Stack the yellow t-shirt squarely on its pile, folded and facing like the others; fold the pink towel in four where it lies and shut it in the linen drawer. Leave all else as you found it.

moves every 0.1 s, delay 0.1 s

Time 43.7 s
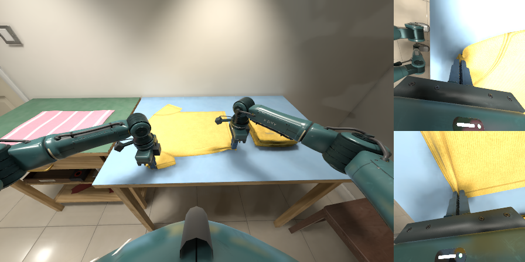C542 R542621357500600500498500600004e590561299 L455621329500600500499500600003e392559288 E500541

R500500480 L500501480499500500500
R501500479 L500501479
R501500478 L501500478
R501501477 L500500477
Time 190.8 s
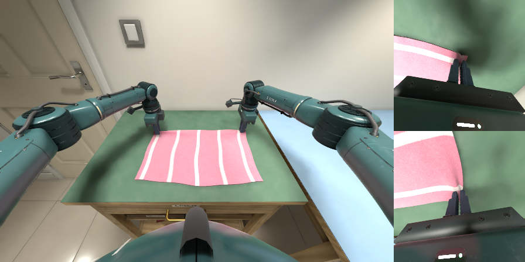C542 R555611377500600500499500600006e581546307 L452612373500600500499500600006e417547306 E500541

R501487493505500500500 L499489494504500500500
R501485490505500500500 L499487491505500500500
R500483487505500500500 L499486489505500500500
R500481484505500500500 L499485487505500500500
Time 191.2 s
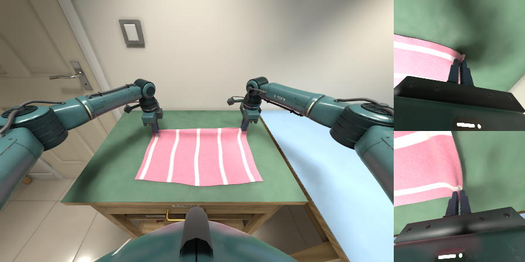C542 R555606373500600506499494600006e591543303 L451607369500600506500494600006e409545303 E500541

R501481481505500500500 L499485485505500500500
R501482480506500500500 L499486484506500500500
R501482480508500500500 L498486484508500500500
R500482478509501500500 L498485482509500501500e476489485
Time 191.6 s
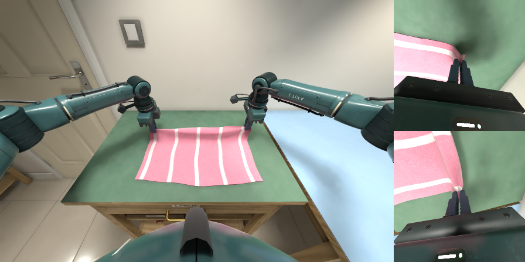C542 R555598367500599514499486599006e599540298 L451602364500599513500487599006e403543299 E500541

R501481476510501500500e526491479 L498486480510500501500e476490483
R501484475511500500500 L499488479511500500500
R500488476511500500500 L499491479511499500500
R500497477509500499500 L499498480510499500500
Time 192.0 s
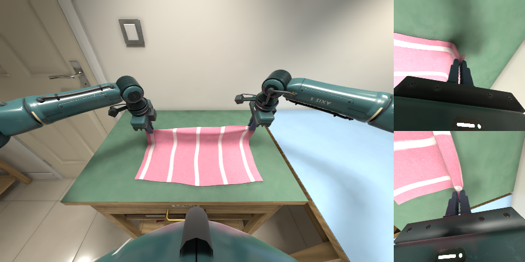C541 R555590356500595531499469595006e612537287 L451595355500595530499470595006e391540291 E500541

R500501480508500500500 L499501482508500500500
R500505481507500500500 L499504483507500500500
R500506482507500500500 L499505484507500501500
R500507483507500500500 L499506485506500501500
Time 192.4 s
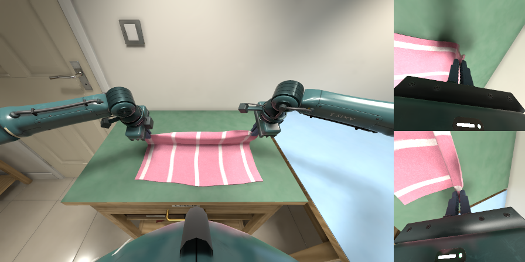C541 R555591347500591542499458591006e618538281 L451595348500591542499458591006e386541286 E500541

R500508483506500500500 L498506485505500500500
R501509483504500499500 L499508484504500500500
R500509483503500499500 L499508485503500500500
R500511483502501500500 L499509486503500500500
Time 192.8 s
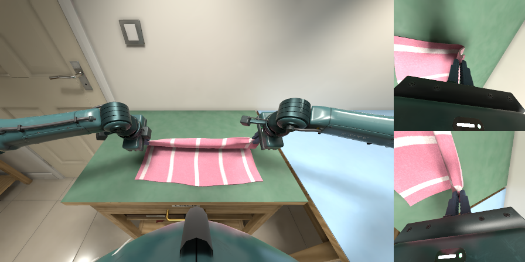C541 R555594340500587549499451587006e621540277 L450598341500588548499452588006e382543282 E500541

R500512483502501500500 L499509486503500500500
R500512484502500500500 L499510486502500501500
R500513484502500500500 L499510487502500501500
R500513485503500500500 L500511488502500500500
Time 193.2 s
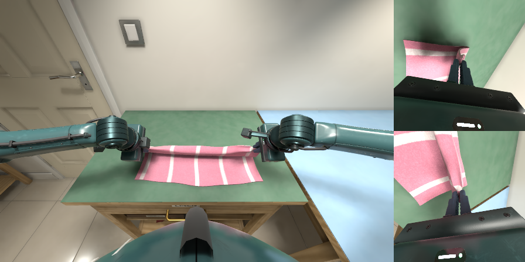C542 R555598334500586551499449586006e623542274 L450601336500586551499449586006e381545280 E500541

R500513486 L500511489502500500500
R500513487502500499500 L499511489502500500500
R501514487502500499500 L499511490502500500500
R501514487502500500500 L499511490502500500500
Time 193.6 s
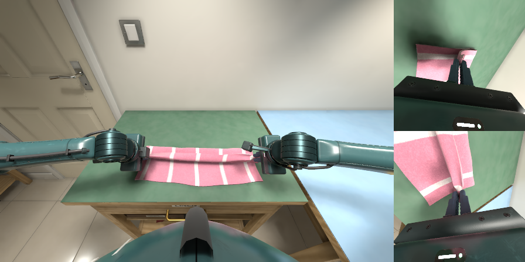C542 R554604327500584555499445584006e624546271 L450606330500584554500446584006e379548277 E500541

R500513489502500500500 L499510491502500501500
R500513489 L499510492502499501500
R500512490501500500500 L500510493e500503500
R501507495501501500500 L500506496501500500500e499501499
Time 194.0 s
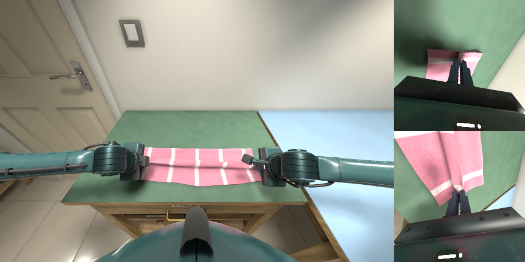C542 R554609323499583556499444583006e625548269 L450610327499583556500444583006e379550276 E500541

Le499500499
R500500500
hold
hold
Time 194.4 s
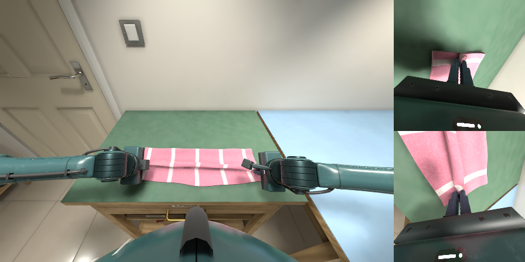C542 R554611321500582557499443582006e625549269 L450612326499582557500443582006e379551276 E500541

R499499499 L500499499
R498499498 L501499498
R497499497 L502499498
R497499498500499500497 L502499498500500500497
R498499498 L502498498
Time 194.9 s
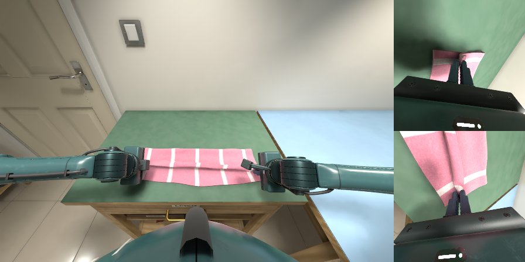C542 R553611321500582557499443582005e625549270 L450611326499582557500443582006e379551276 E500541

R499498499500500500506 L501498499500500500505
R499498499499500500500 L500498499499500500500
R499498500499500500510 L500498499498500500514
R500499500499500500500
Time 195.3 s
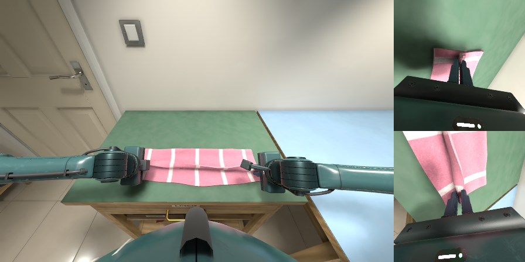C542 R553610320499582557499443582010e624549270 L451611325499583556500444583004e379550276 E500541

R500499500498500500504 L500499500498500500513
R500500499496500500500 L500500499496500500500
R500500497493500500500e498494504 L500500498494500500500
R500501495491500500500 L500501495491500500500
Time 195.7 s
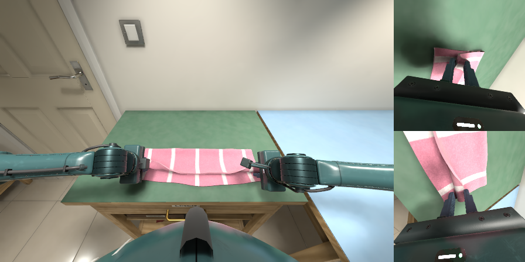C542 R553610320500585553499447585022e624548271 L451610325499585552499448585022e379549277 E500541

R500501493489500500500 L500502492489500500500
R500502491488500500500 L500502489488500500500
R500502491487500500503 L500502489487500500503
R499502490487500500500 L500502489487500500500
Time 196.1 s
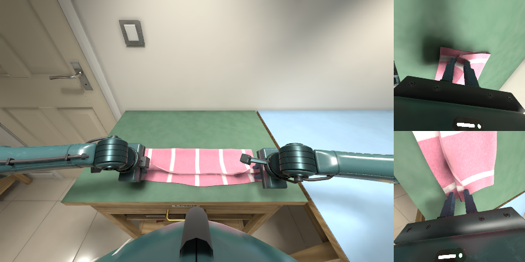C542 R553610317500591541499459591022e624546272 L451611322499591540499460591022e380548278 E500541

R499501491487500500500 L500502489487500500500
R499501491486500500500 L499501489487500500500
R500501492486500500500 L500501488487500500500
R500501491488500500500 L500501487487500500500
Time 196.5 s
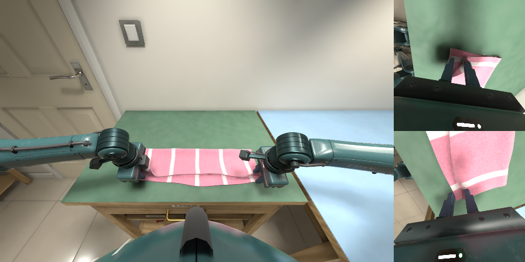C541 R553611313500598520499480598025e622545275 L450612316499598520499480598025e381547280 E500541

R500500489489500500500 L500500486489500500500
R500500487490500500500 L499499485490500500500e500496501
R500499487492499500503e499496502 L499499483492500500503e499496499
R500497489494499500500 L499498486494499500500
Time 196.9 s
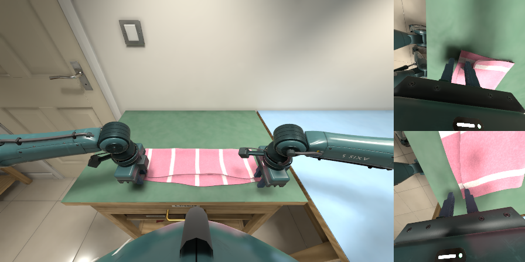C542 R553611309500600506499494600025e621545276 L450611311499600506499494600025e381546280 E500541

R500495492496500500503 L498496489496500500505
R503492495 L497492493498500500500
R505488497500500500503 L495487495
R507484498 L494483496
